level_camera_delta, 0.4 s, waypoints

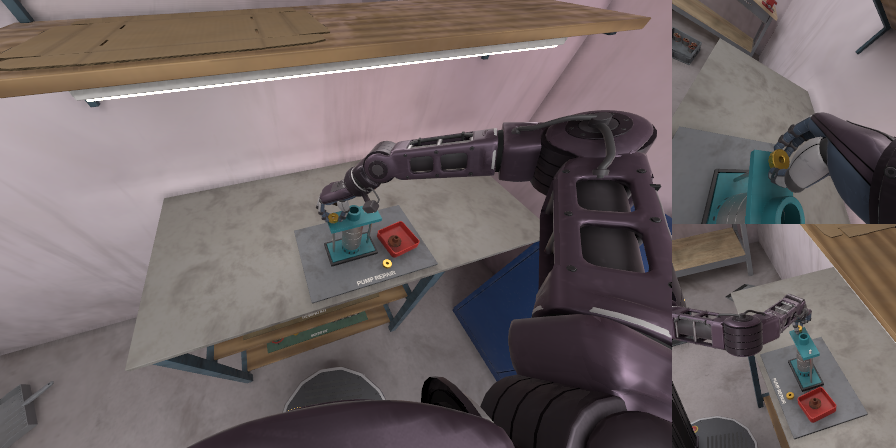R -7 436 367, 0 100 1, -97 0 23, 20, tips 12 23 104, 21 54 105, 5 55 105, -8 34 53, -18 33 48. Base. Head -7 52. Camera 1525, 0 78 62, 100 0 0

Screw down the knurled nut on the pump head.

R499499499499555500485t502513496i498492498m500493497r500500498l500501497 B500500500 E502500
